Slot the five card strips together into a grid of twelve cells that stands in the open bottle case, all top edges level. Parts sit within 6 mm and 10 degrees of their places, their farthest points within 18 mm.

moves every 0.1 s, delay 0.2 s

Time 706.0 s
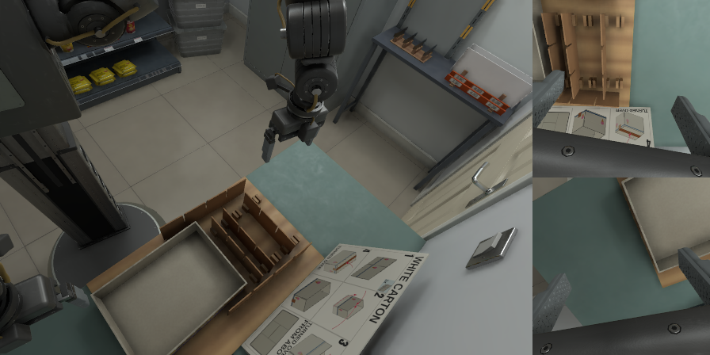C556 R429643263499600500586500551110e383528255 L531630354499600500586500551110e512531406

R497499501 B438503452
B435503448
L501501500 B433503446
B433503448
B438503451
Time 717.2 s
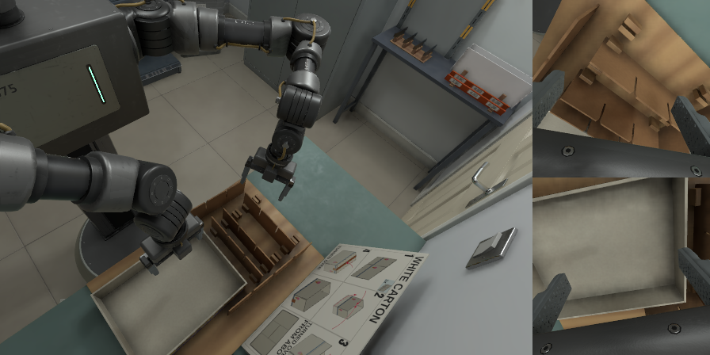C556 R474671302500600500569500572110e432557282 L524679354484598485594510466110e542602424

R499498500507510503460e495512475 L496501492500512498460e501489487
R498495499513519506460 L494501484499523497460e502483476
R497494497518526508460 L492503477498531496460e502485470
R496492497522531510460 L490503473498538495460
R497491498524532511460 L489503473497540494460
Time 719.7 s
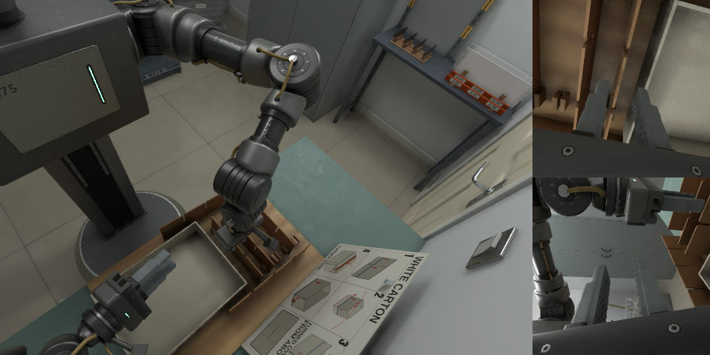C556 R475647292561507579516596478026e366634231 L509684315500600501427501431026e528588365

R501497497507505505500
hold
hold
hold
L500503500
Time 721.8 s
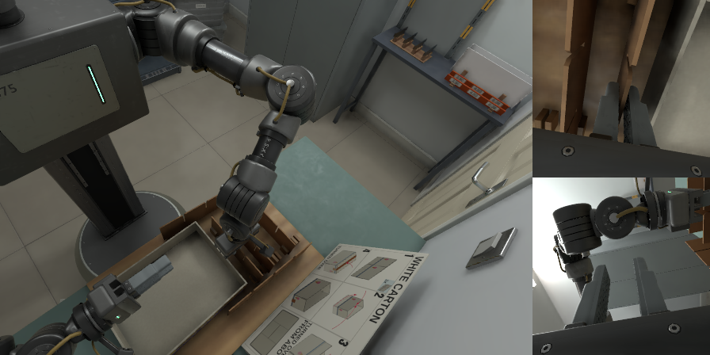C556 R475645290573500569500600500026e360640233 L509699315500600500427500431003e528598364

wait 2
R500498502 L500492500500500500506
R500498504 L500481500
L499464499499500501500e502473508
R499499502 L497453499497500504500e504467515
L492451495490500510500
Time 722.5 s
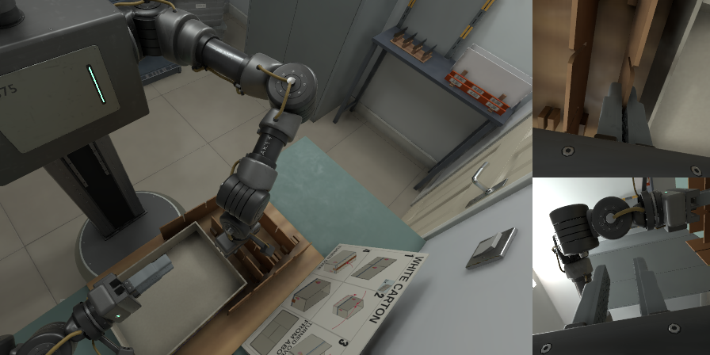C556 R475645290573500569500600500026e360639233 L509697315500600500427500431002e528596364

L488457493484500517500
L485466491479500522500
L483469489475500526500
L481472488473500528500
L481471488472500528500
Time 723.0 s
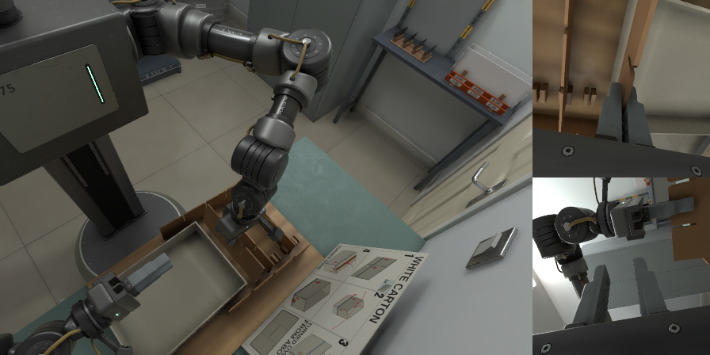C556 R475645291573500569500600500026e360639233 L504675313482597483430475434002e535588380

L482470488472500527500e510539553
Re500498499 L483469489472500528500e504540546
L483468490472500528500
L485468490472500528500
L485469491473500527500
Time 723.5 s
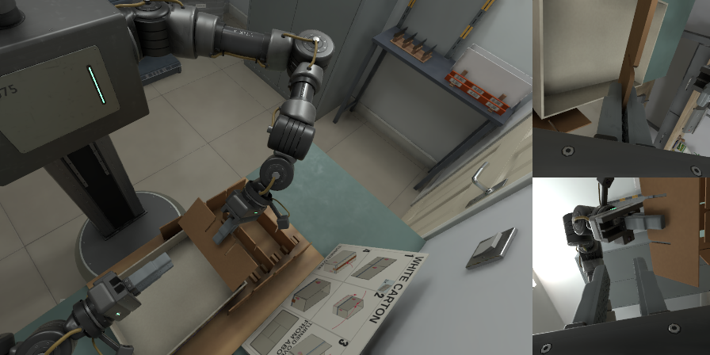C556 R475645291573500569500600500026e360640232 L495661307443563447454422457002e542604406

L487470493474500526500
L491477495480499521500
L494484497486499515500
L496492498492500508500
hold
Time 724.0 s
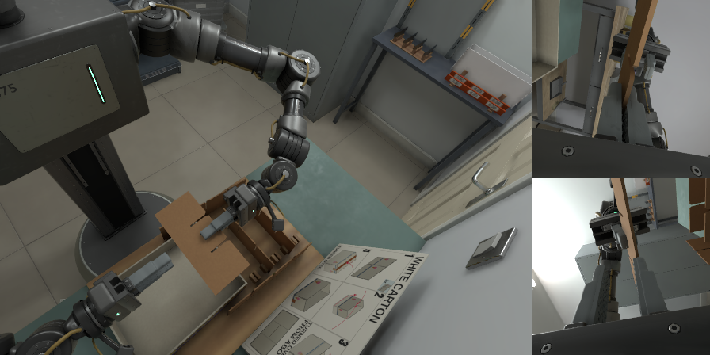C556 R475645291573500569500600500026e360639232 L489647304427510432493400493002e540625416

hold
hold
R502500503500501500500
R506500507
R512500513
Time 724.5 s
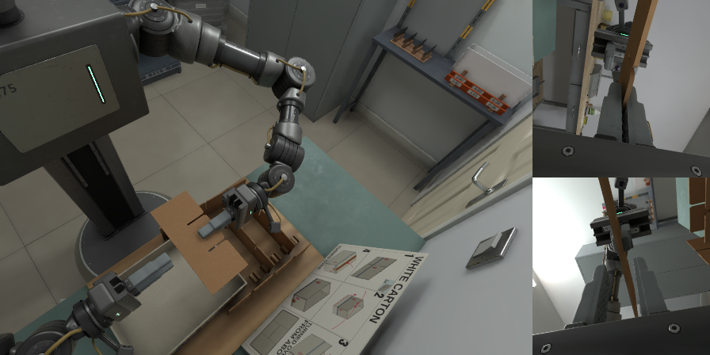C556 R475645291573500569500600500026e360639232 L488644303427500432500400500002e539629416

R517500517
R519500520
R519500519500501500500
R515500515
R510500511
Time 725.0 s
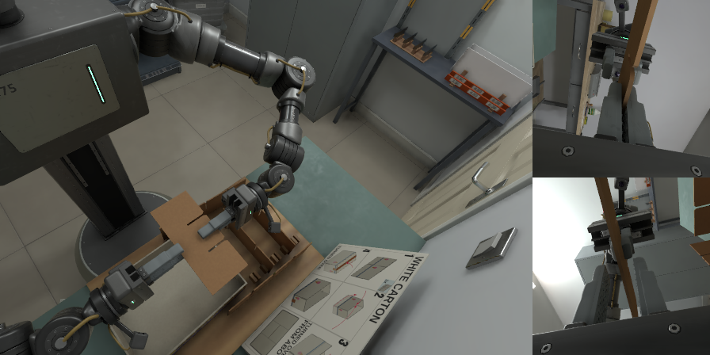C556 R481645297573500568500600500026e367641234 L488645303427500432500400500002e539629416

R505500505
hold
hold
R499499500500500500474
hold
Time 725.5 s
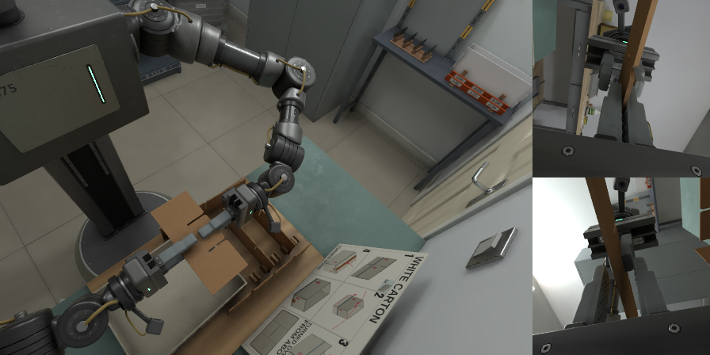C556 R486645301574500568500600500026e373643236 L488645303427500432500400500002e539629416

hold
R500500500
hold
hold
hold
hold
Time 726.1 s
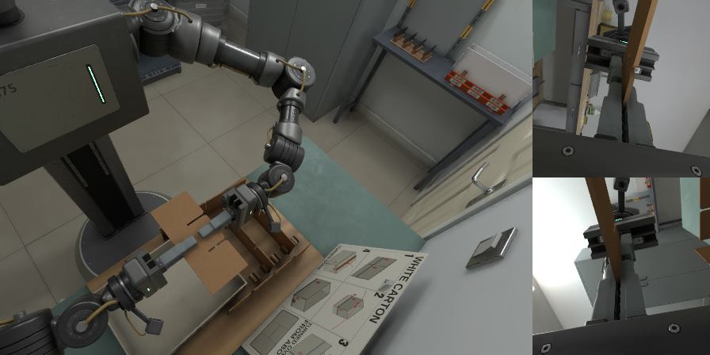C556 R486645301574500568500600500002e373643236 L488645303427500432500400500002e539629416

R500499500500500500506 L500500500500500500524
hold
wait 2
R497500498 L503500503
R493501493 L507500508
R489501489498500502500 L514501517499500497500
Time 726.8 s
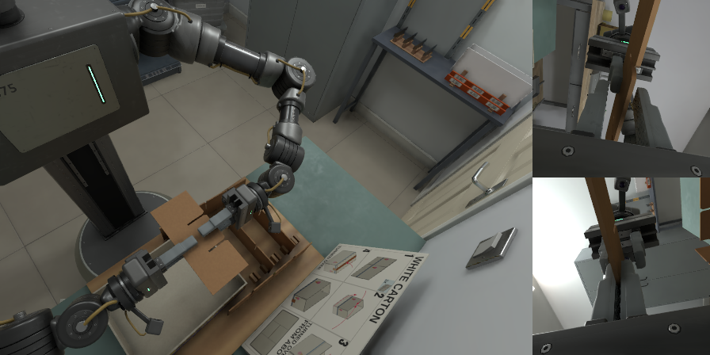C556 R486644301574500568500600500002e373643235 L488645303427500432500400500026e539629416

R487501488494500506500 L519504526498501493500
R489501490488500511500e496465485 L519509533496504485500
R492503493482499517500 L514514536494506476500e503470524
R494503495478499522500 L510518537492508470500e503466521
R494504494476500525500 L508520537491508467500
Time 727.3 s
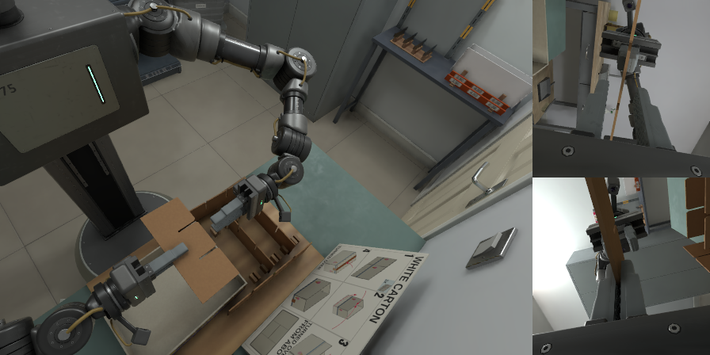C556 R481645297573510567493599493002e369637232 L495646312426505433491400503026e539625424

R494504493474500526500 L507521537491509466500
R493503492474500526500 L507521538491510466500
R492502492474500526500 L508521538492512467500
R492502491474500526500 L509521538492514468500
R491501491474500526500 L508520538492516469500
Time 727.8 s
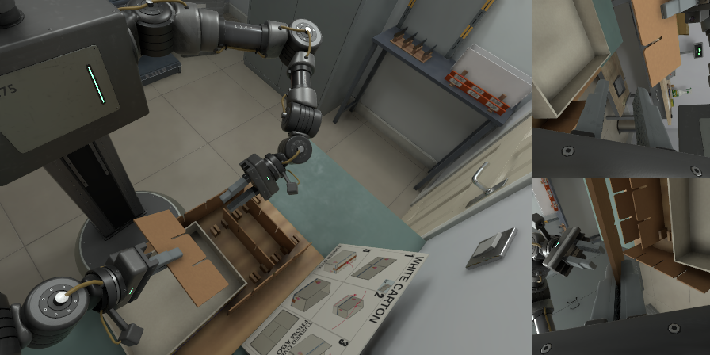C556 R478647294558560554456580459002e382608228 L499656329428533440444420522026e540611435

R491499491474500526500e552436538 L508520538492517470500
R490498492475500526500e549432547 L509521540492519471500
R490497492475499525500e545429557 L509520540493521472500
R492498493479499521500e536440557 L509520539494522473500
R494498494485500515500e526459546 L509519537495522473500
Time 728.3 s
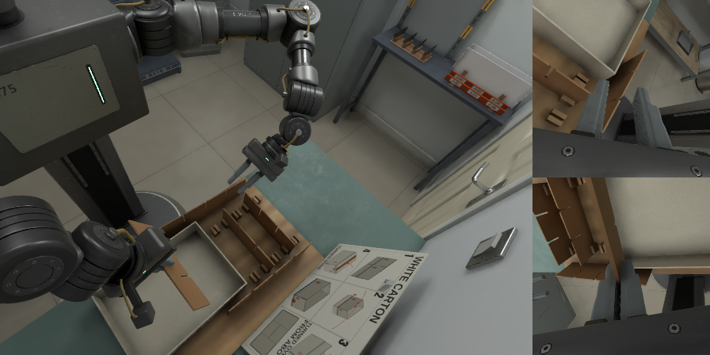C556 R474647289524595522431532435002e405577242 L504666348437560450423460550026e538603444

R496499495491500509500 L508521532496519477500
L506524524497514482500
R499500498499500501500 L503526515498509489500
L502523508499505494500
R500500501 L501516503
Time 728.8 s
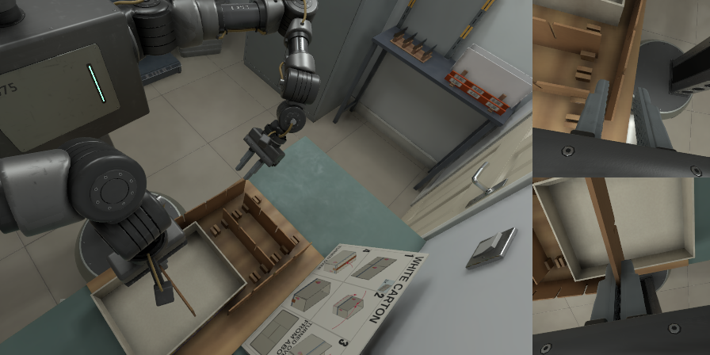C556 R471646287501600500427500431002e417560260 L509676364450578461434496575026e535601451

hold
hold
hold
hold
L500500500
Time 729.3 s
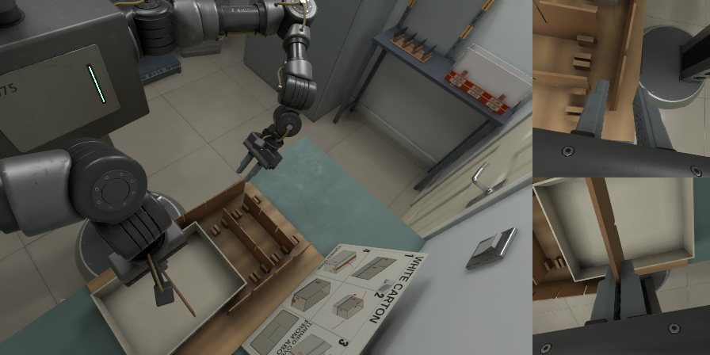C556 R471646287501600500427500431002e417560260 L510683366453580462437500578026e535603450

L500503500
L500509500
L500517499
L500527499e505507490
L500529499
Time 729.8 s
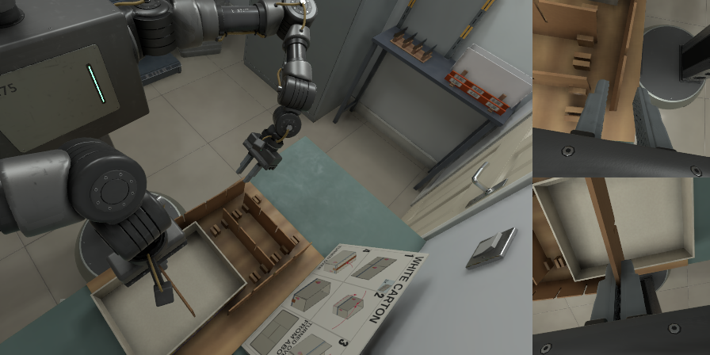C556 R471646287501600500427500431002e417560260 L510683366453580462437500578026e535603450

L500525500
L500515500
L500507500500500499500
hold
L499499500
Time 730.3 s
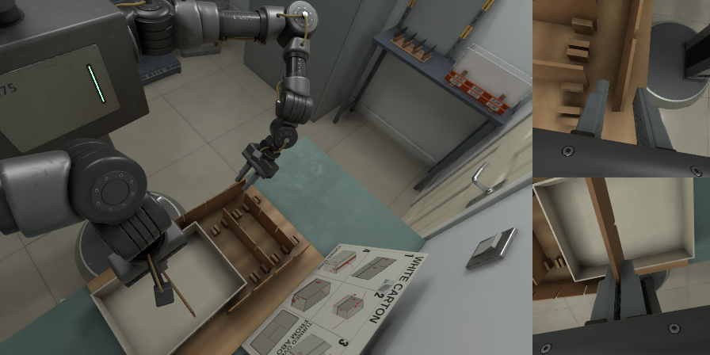C556 R471646287501600500427500431002e417560260 L510695366453580463438499578026e537607446

L499499500500500500474
hold
hold
hold
L500500500
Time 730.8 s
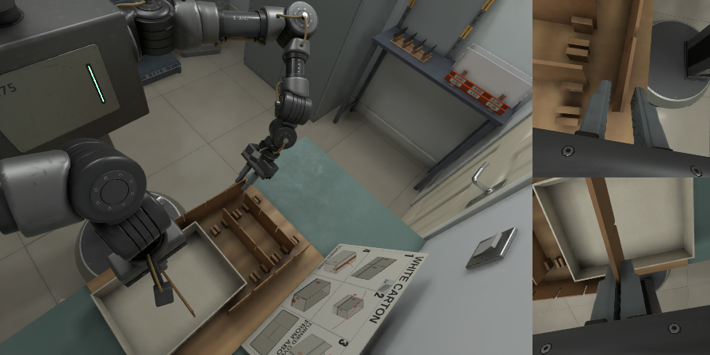C556 R471646287501600500427500431002e417560260 L509695366453580463438500578015e537607446

hold
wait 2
L500493500500500500506
L500484500
L500469500
L499458500
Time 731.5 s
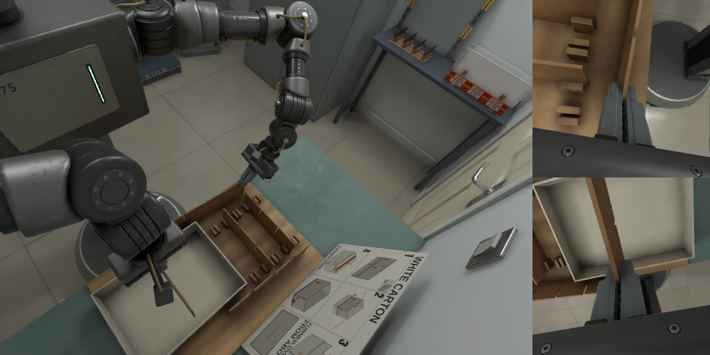C556 R471646287501600500427500431002e417560260 L509695366453580463438500578002e537607446

L499453499
L498458498
L497467494
L496475488
L492484480
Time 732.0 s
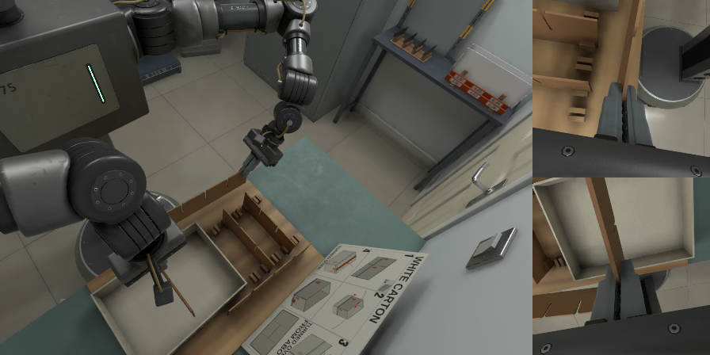C556 R471646287501600500427500431002e417560260 L509677366454580462437500578002e535600451

L489491472500499500500e510493477
L484497460500498500500e514494464
L481499451500497500500e515496453
L477500442500497500500e516497442
L476500439499497500500e512498437
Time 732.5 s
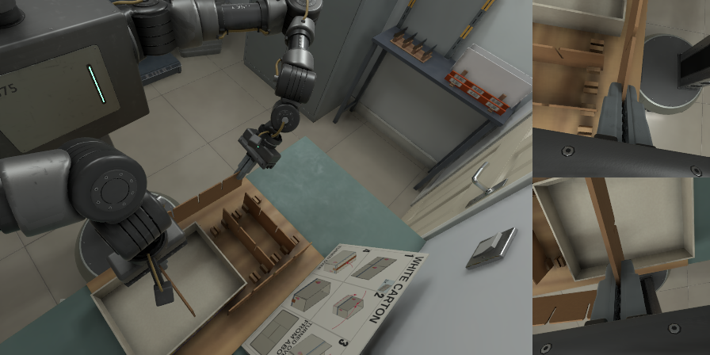C556 R471646287501600500427500431002e417560260 L505669355454580462436500577002e538597442

L475500438499497500500
L477500443499497500500
L481500452
L486503463500498500500
L490509474
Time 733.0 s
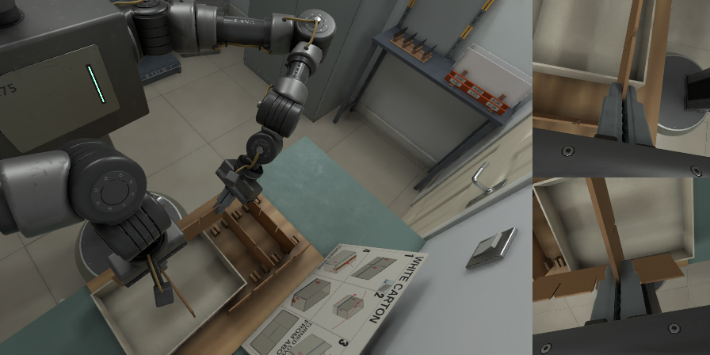C556 R471646286501600500427500431002e417560260 L493670328455580460433500574002e542596413

L493515483
L496518491499499500500
L499516496
L500511499
hold
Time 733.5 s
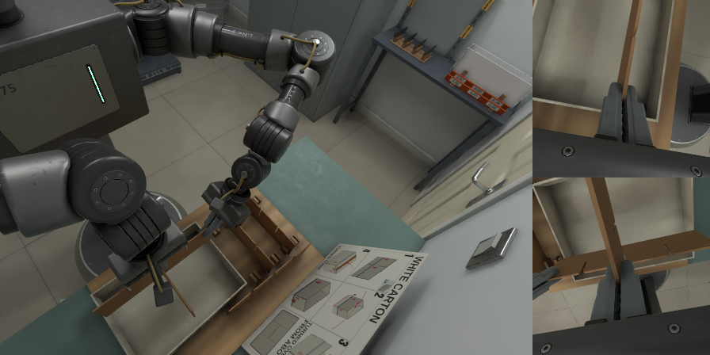C556 R471646287501600500427500431002e417560260 L488674315456580459432500573002e541600399

hold
hold
R500504500 L499504500
R500509500 L499509500
R500518501 L499517500
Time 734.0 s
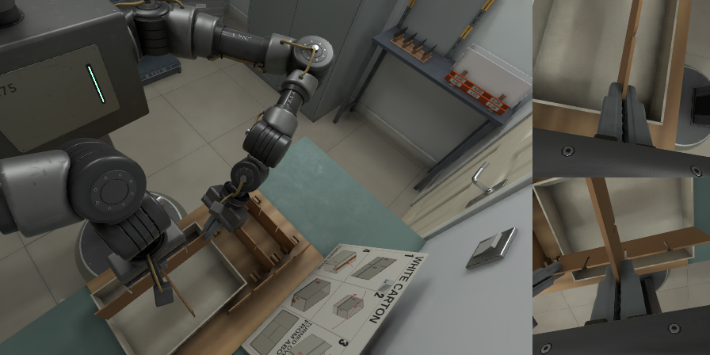C556 R471646287501600500427500431002e417560260 L488677315456580459431500573002e541602399

R500526500 L500523499e499510495
R500535500 L500528500e499514494
R500540500 L500529500e498518494
R500539500 L500524500
R501532501 L500518500
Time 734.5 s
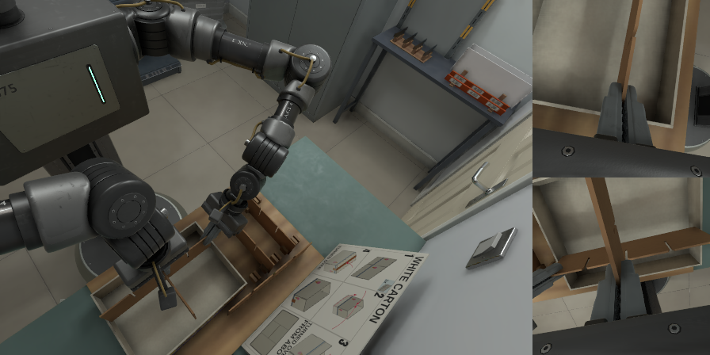C556 R471658287500600500427500431002e419566258 L488687315456580459431500573002e541606397

R500523500 L500513501
R500514500500500500500 L499509500
R499507500 L500505500
L500502500
hold
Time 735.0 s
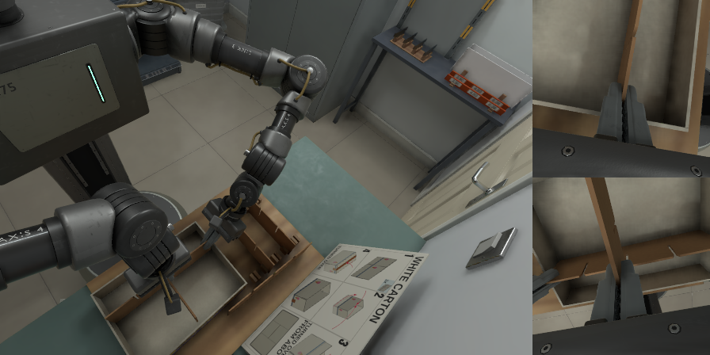C556 R471670287500600500427500431002e423575257 L487695315456580459431500573002e540613396

hold
hold
R501504499
R500510499
R500518499
R500523499
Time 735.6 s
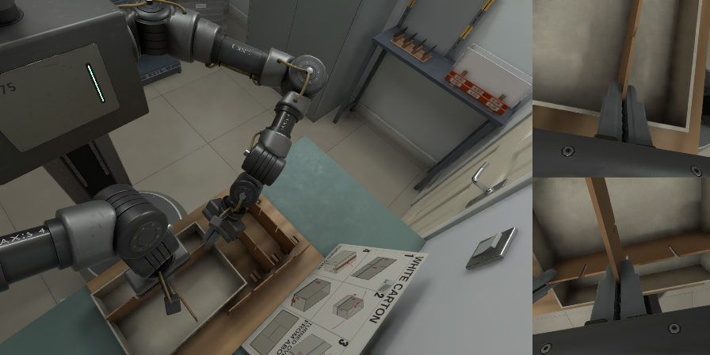C556 R471671287500600500427500431002e423576257 L487695315456580458431500573002e540613396

R500527500
R500527500
R500524500
R500521500
R500518500
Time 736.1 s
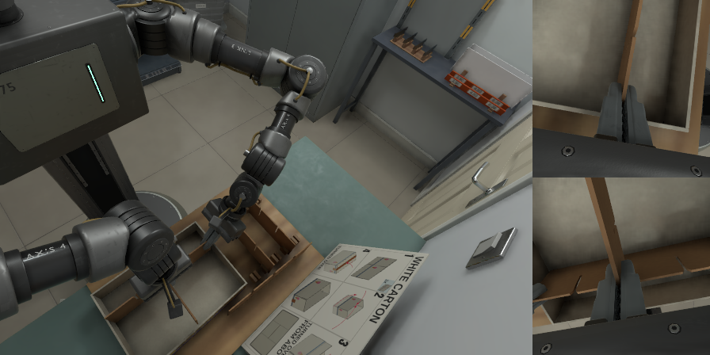C556 R471682287500600500427500431002e425584256 L487695315456580459432500573002e540613396

R500518500 L500501500500500500500
R500519500
R500521500
R501520500
R501517500e504509504
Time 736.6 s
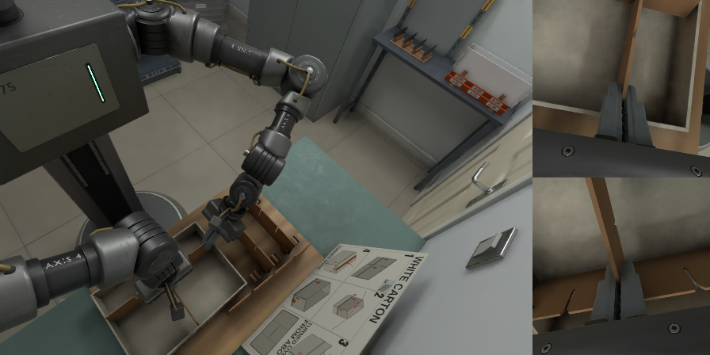C556 R471690287500600500427500431002e427591256 L487695315457580459432500573002e540613396

R500513500
R500510500
hold
hold
hold
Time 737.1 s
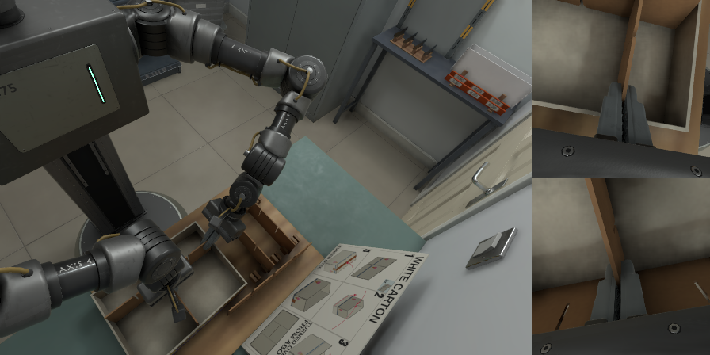C556 R471698287500600500427500431002e428595257 L487695315456580459432500573002e540613396

L500501500500500500524
hold
hold
hold
hold
L500500500
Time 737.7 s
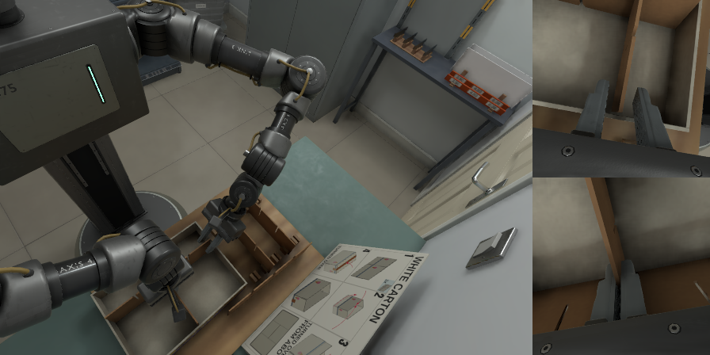C556 R471698287501600500427500431002e428596257 L487695315457580459432501573026e540613396

L502497501
L505491504
L509482508
L514475512
L520473512
L527479509
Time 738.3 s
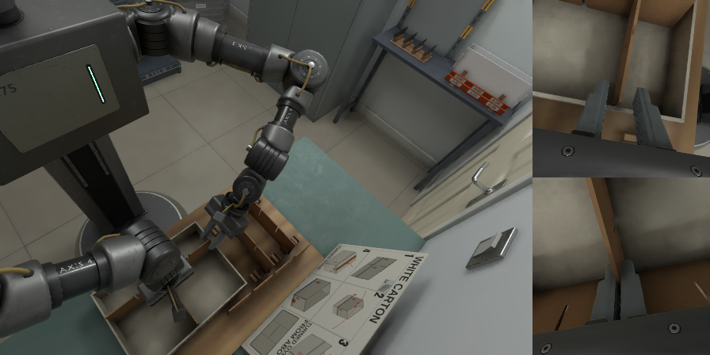C556 R471698287501600500427500431002e428596257 L490690317457580459432501573026e541611398

L537485504501501500500
L548489501501502500500
L557491499e501486503
L562492499500502500500e500487498
R500499500 L566492499e499487492
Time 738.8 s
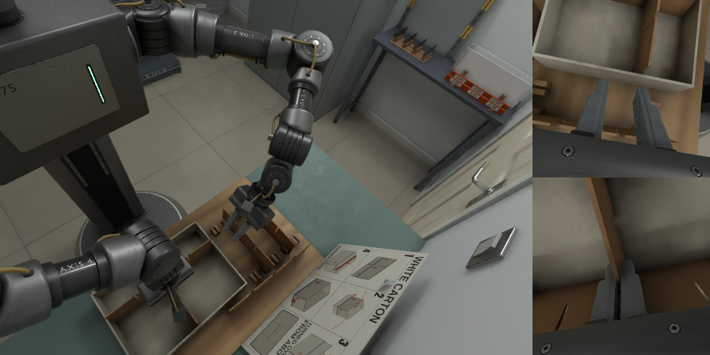C556 R471698287501600500427500431002e428596257 L507682319456580460433500574026e542603406

R500493499 L567491498500502500500
R500483499 L566492499
R500471499 L565491499500502500500
R500464500 L558493499
R500459501 L549495499
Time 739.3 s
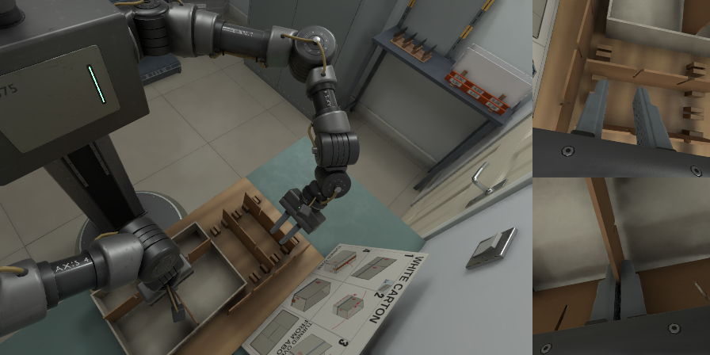C556 R471695286501600500427500431002e428594257 L535678318454580461435500576026e542598401

R500457500 L537501499
R499454500 L526508500500501499500
R500448500 L516515500
R499439500e487456506 L509518500
R500438500 L503515500
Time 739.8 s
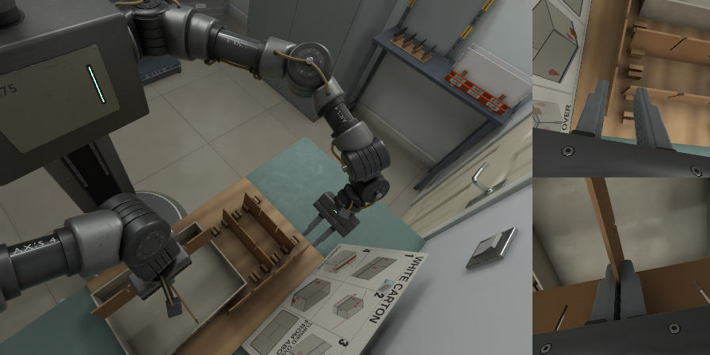C556 R471674286501600500427500431002e424580256 L558677317454580461436500577026e538598386

R499445500 L501507500
R500458501
R500471500e493477509
R500485500e496484507
R500494500
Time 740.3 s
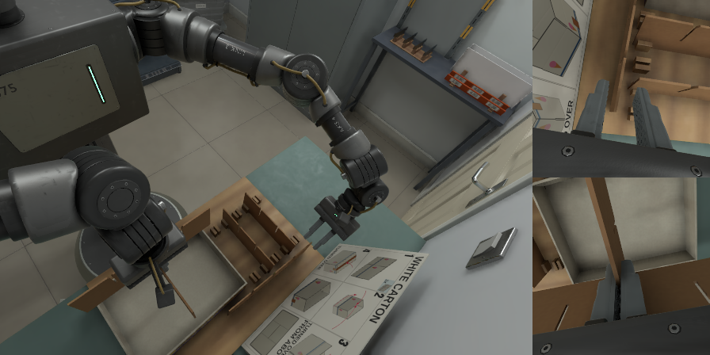C556 R471648287501600500427500431002e418562259 L559682317454580462436500577026e537602383

hold
hold
hold
L499506500
L500513500
L500524500
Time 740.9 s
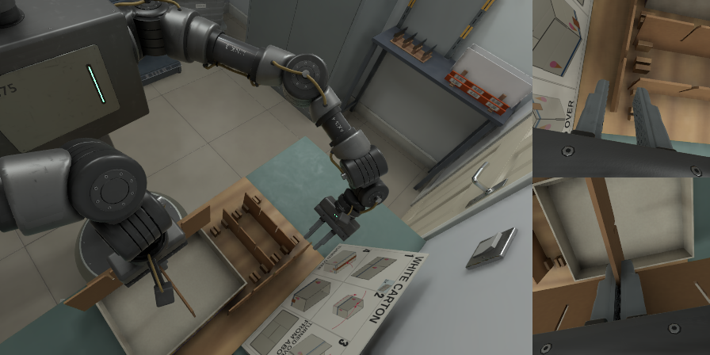C556 R471646287500600500427500431002e417558261 L559682317454580462436500577026e537602383

L500529500
L499528500
L499520500
R499499500 L500511500
hold
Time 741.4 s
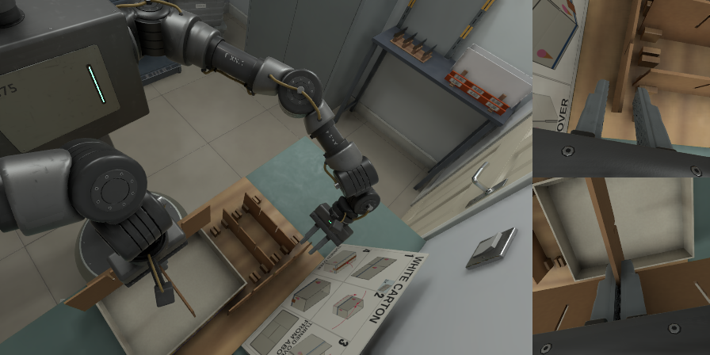C556 R471646287500600500427500431002e417558261 L559693317454580462436500577026e536610380

hold
L500500501500500500474
hold
hold
hold
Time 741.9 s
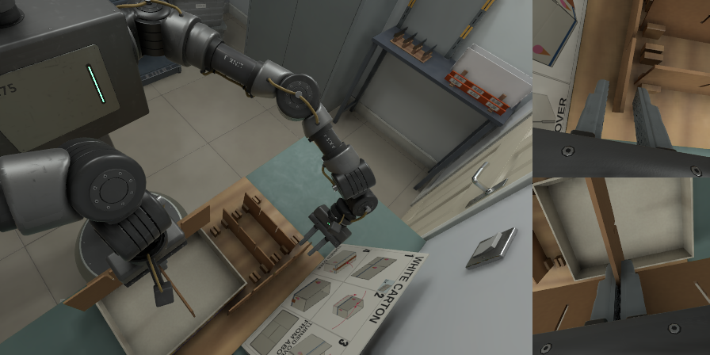C556 R471646287500600500427500431002e417558261 L559695317454580462436500577026e536612379

hold
hold
R500500500
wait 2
L499492500500500500506
L499483500
L500466499
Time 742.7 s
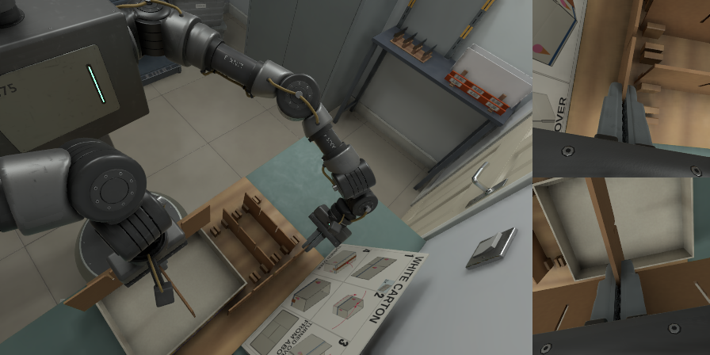C556 R471646286500600500427500431002e417558261 L559695317454580462436500577002e536612380

L500455499
L499451499
L497457500
L491467498
L485477496
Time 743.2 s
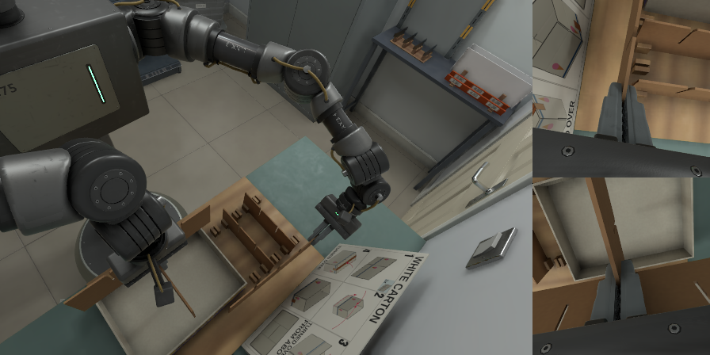C556 R471646287500600500427500431002e417558261 L559678317454580461436501577002e538600384

L476487493500499501500
L468493490
L454497486500498500500
L443498483500498500500
L435499481500498500500
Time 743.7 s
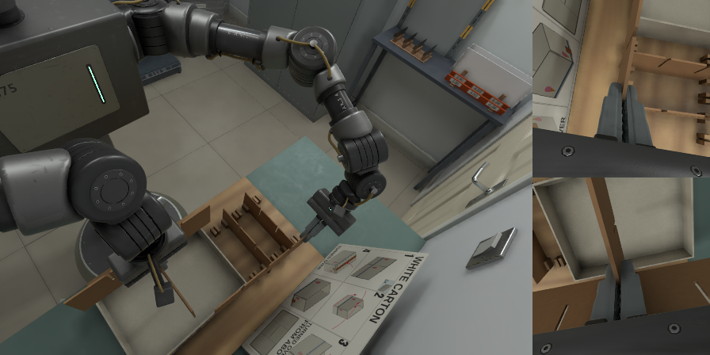C556 R471646287500600500427500431002e417558261 L549670314454580461435500576002e539592390

L433499481500498501500
L432500480500498501500
L437500481
L447501484500499500500
L458503488500499500500
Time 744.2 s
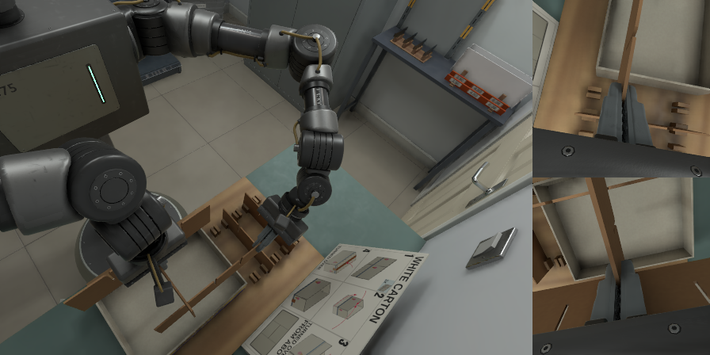C556 R471646287500600500427500431002e417558261 L518669306456580460433500574002e540594396

L470509492
L480514494499499501500
L488518497
L495517499
L498511500
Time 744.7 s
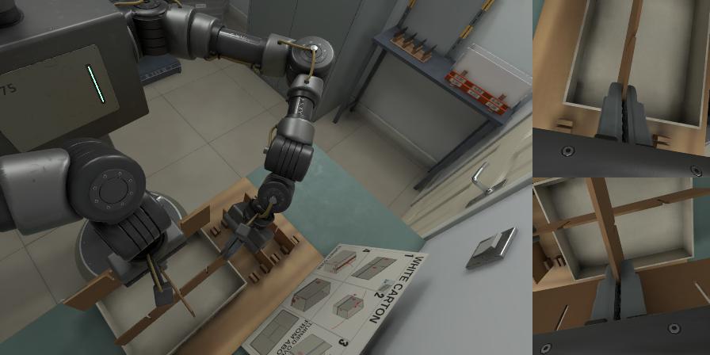C556 R471646286500600500427500431002e417558261 L501673302456580459431500573002e540598391

L500504500
hold
hold
R500504500 L500504500
R500509500 L500510500500500499500
R500518500 L500518500
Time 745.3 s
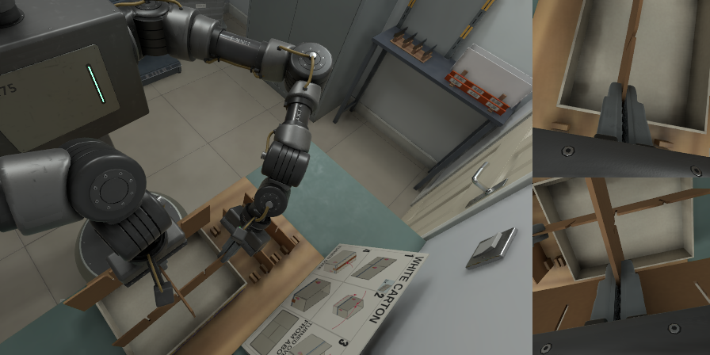C556 R471646287500600500427500431002e417558261 L500677302456580459431500573002e539601390

R500526500 L500525500
R500535500 L500528500
R500541501 L500529500
R500540501 L500524500
R500533501 L500519500
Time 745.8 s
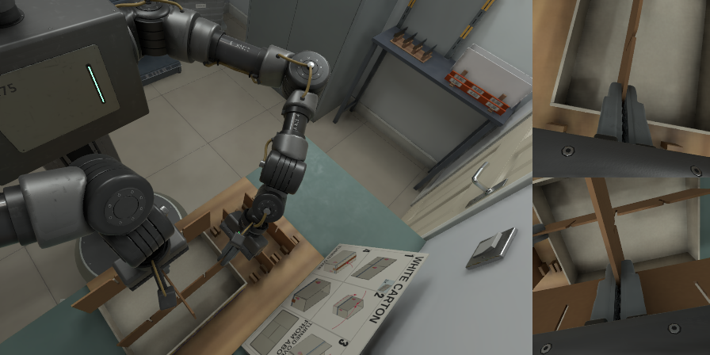C556 R471653287500600500427500431002e419564259 L500684302457580459431500573002e539607389

R500523500 L499512500
R500514500 L499509500
R499507500 L500505500
hold
hold
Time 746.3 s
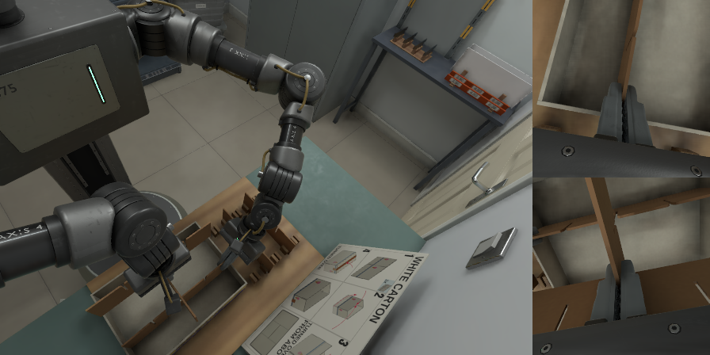C556 R471670287500600500427500431002e423575257 L500694302457580459431500573002e538612387

hold
R501504499
R500510499
R500518499
R500524499e506513502
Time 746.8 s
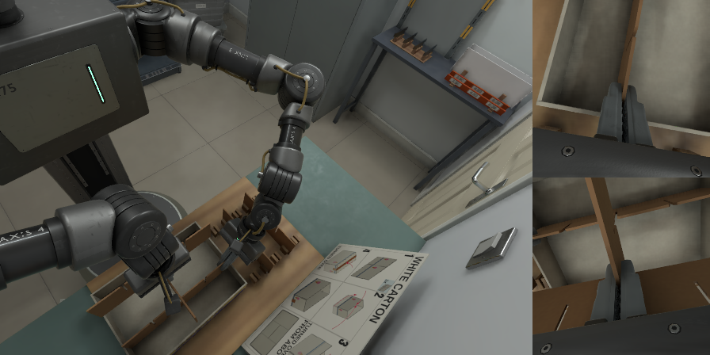C556 R471671287501600500427500431002e423575257 L500694301457580458431501573002e538613387

R500527499e507514503
R500527500e506517501
R500523500500500500500e505517500
R500519500e505516501
R500516500
